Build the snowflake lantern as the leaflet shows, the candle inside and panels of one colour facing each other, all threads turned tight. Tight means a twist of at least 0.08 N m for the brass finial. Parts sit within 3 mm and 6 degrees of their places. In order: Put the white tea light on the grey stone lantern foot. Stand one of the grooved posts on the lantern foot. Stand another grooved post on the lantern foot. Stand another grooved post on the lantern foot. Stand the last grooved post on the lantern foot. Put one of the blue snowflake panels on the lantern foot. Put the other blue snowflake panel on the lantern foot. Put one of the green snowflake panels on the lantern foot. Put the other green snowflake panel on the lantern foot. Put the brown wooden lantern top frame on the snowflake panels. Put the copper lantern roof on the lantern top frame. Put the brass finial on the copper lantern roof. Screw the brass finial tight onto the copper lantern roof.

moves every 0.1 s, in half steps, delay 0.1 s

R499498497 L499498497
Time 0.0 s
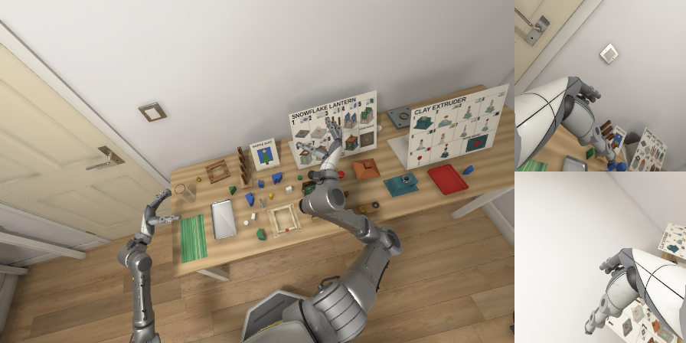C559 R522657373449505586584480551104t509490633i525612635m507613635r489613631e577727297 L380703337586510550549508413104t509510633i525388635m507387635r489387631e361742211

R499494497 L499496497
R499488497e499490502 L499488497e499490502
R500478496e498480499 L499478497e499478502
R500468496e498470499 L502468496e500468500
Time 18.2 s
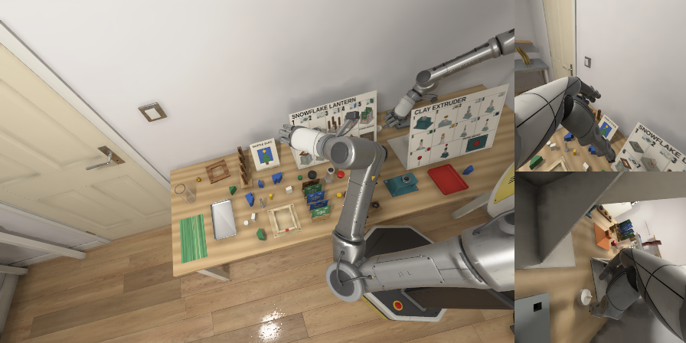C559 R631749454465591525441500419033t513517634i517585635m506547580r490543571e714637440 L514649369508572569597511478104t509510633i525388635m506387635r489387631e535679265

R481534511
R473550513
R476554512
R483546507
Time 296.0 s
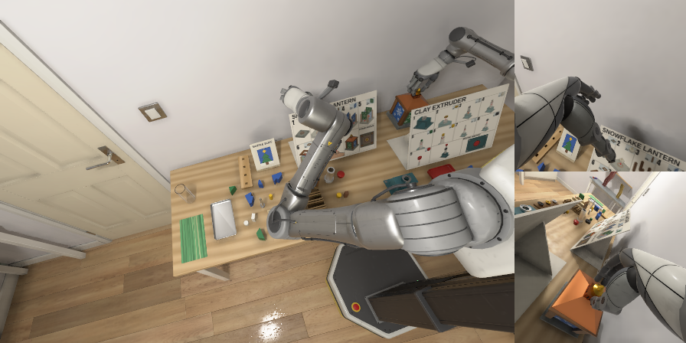C559 R661719472500600500402500480028t515529634i525573635m506572636r489544571e704654397 L518649407535572559579511439104t509510633i525388635m507387635r489387631e495679304

Rt501504500i500495500m500495500
Rt500499500i500495500m500494500
Ri500495500m500499500
Rt501506498i500498499m500498498
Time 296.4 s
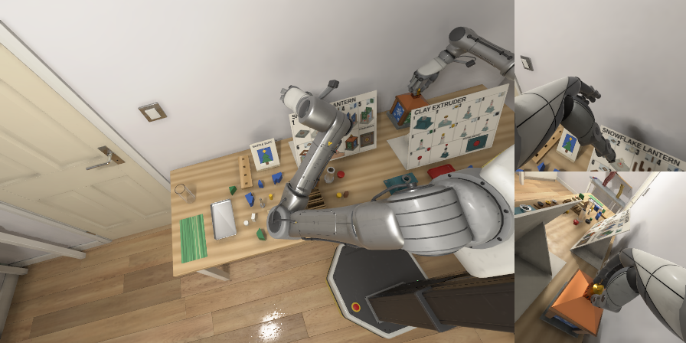C559 R661719472500600500402500480020t515531634i526567636m506567636r489544571e704654397 L518649407535572559579511439104t509510633i525388635m507387635r489387631e495679304

Rt502516496i499496498m500495497r500500497
Rt502521494i499494497m500492496
Rt501516496i499494498m500493497r500500497
R500498496t501514496i499493498r500500497
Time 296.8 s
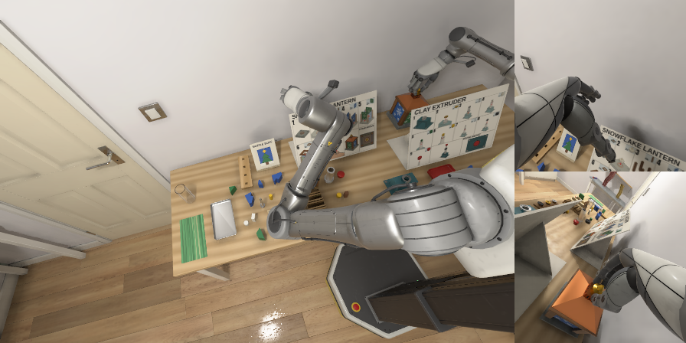C559 R661719472500600500402500480017t516533634i526567635m507566635r489544569e704654397 L518649407535572559579511439104t509510633i525388635m506387635r489387631e495679304

R500498496500504500500t501514496r500500497
R499498497500526500500t501515496r500500497
R499500497500552500500t501515496i498492498r500501497
R502500496500578500500t501517495m500492497r500501497
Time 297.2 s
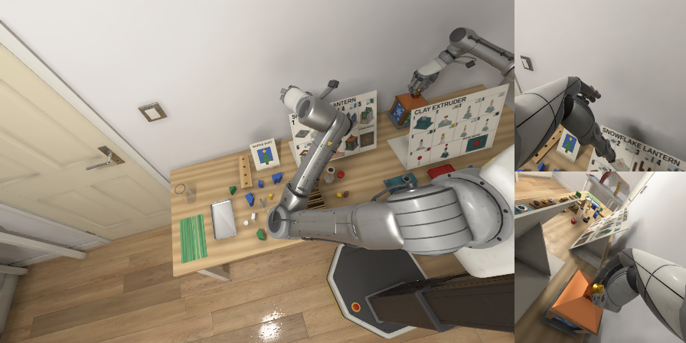C559 R660719472500600500400500492017t516533634i526566635m507566635r489544565e709657393 L518649407536572559579511439104t509510633i525388635m507387635r489387631e495679304

R503500495500598500500t502519494i498491497m500491497r500501497e556550428
R500500496502606501500t502521493i498490496
R497500496502608501500t502520493m499490496r500501498e513566430
R497500496502608501500t502520493
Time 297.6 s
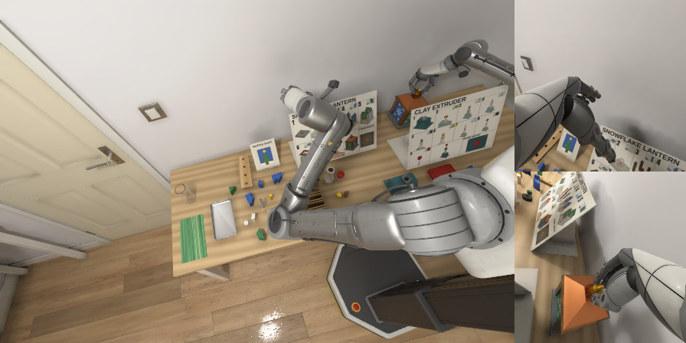C559 R661719472500600499419501559016t516533634i525566635m507566635r489545562e718668378 L518649407535572559579511439104t509510633i525388635m506387635r489387631e495679304

R496498498503608499500t502520493r500501499
R496498498503608499500t502520493r500501499
R497498496503608499500t502520493
R497498496502608496500t502520493
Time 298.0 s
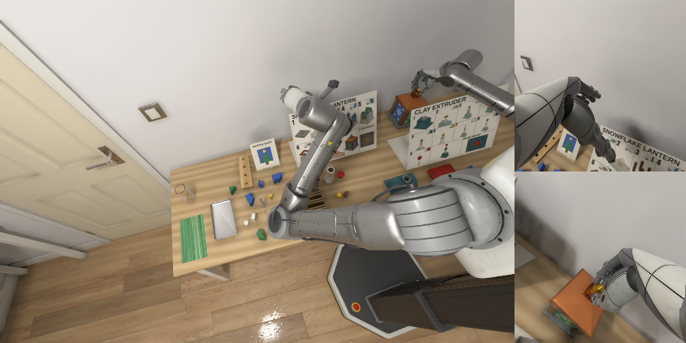C559 R661719472499600499475501597016t516534634i525567635m506566635r489546560e709679371 L518649407535572559579511439104t509510633i525388635m507387635r489387631e495679304

R499498497502608496500t501520494
R496498498499608497500t501520494
R496498498499602497500t501520493
R497498496500586496500t501520493i499490497
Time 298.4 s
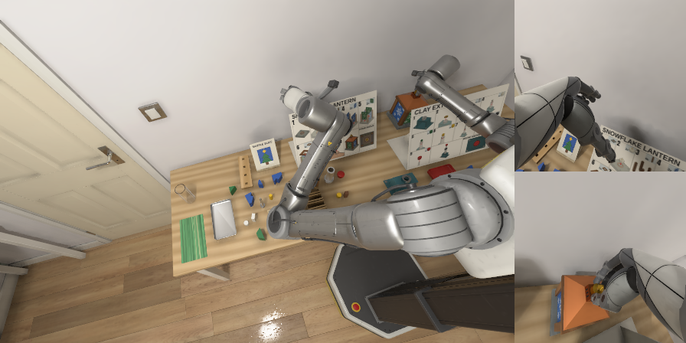C559 R661719472498600500551501586016t516533634i525566635m506566635r489547560e686688371 L518649407535572559579511439104t509510633i525388635m507387635r489387631e495679304

R499498497500564496500t501514496i499493498m500494498
R501498498499534497500t500504499i500498499m500498499
R501498498499512497500t500499500i499500500m500501500
Ri499501500
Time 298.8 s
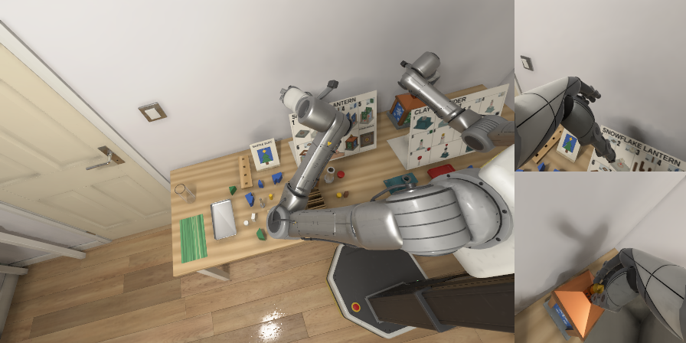C559 R661719472499600500585501553018t516533634i526567635m506567635r489547560e671685377 L518649407535572559579511439104t509510633i525388635m506387635r489387631e495679304

Rt500499500
R499498497i500501500m500501500
R499498497500494500500t500499500i500502500
R501498498500474500500t499495500i500506500m500507500r500499502
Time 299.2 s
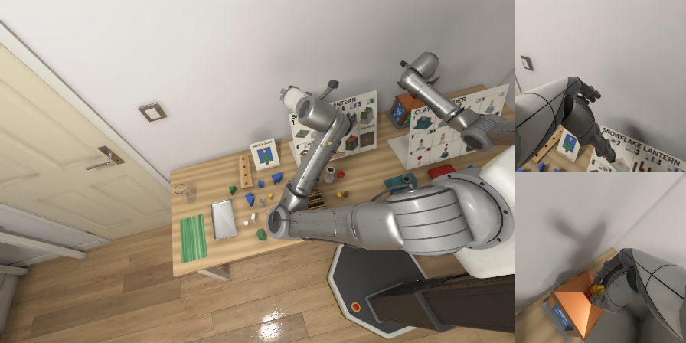C559 R660719472500600500585500553021t515531634i525569635m506568635r489547560e671686377 L518649407535572559579511439104t509510633i525388635m506387635r489387631e495679304

R503498499500448500500i500506500m500508500r500498505
R504498497500422500500i500504500r500498508e583510472
R504498497501402503500t500499500m500502500r500498507
R504498497501394503500m500499500r500499506
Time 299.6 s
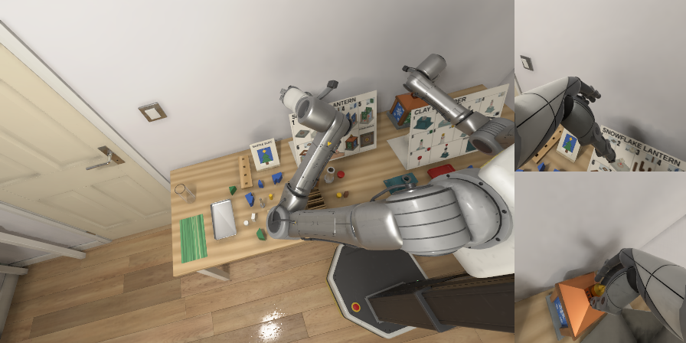C559 R660719472501600500562500578032t515527634i525575635m506576635r489544565e681687373 L518649407536572559579511439104t509510633i525388635m506387635r489387631e495679304

R504498497501392503500
R501498498501394503500r500500502e609454501
R501496498501394503500
R504496497498394504500
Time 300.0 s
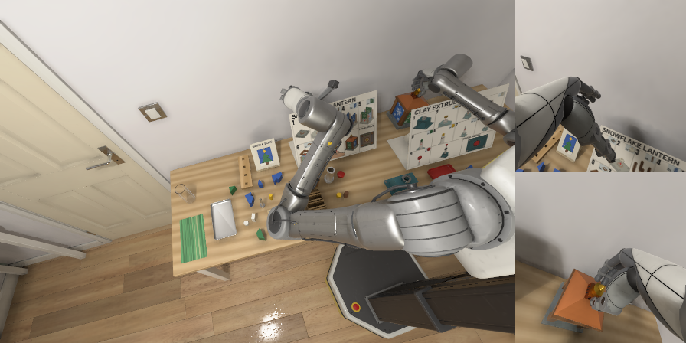C559 R660720472501600500489500599032t515526634i525575635m506575635r489543571e704683370 L518649407536572559579511439104t509510633i525388635m506387635r489387631e495679304

R504496497498392504500
R503494499500392504500e533420559
R503494499498394504500
R500494500498394504500
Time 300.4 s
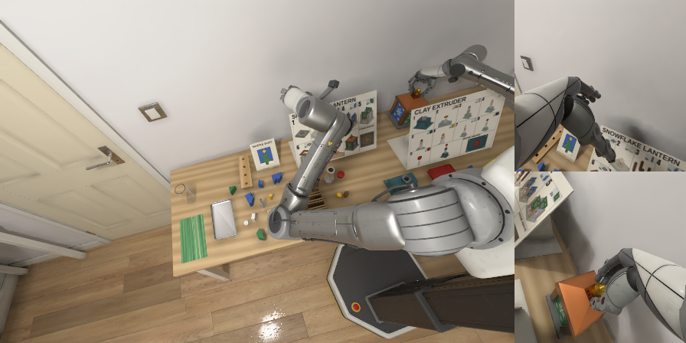C559 R661720471502600500421501562032t515526634i525575635m506575635r489543571e718666378 L518649407535572559579511439104t509510633i525388635m506387635r489387631e495679304

R500490500498398504500
R496490498498414504500
R497492496499438502500
R498494495497466501500
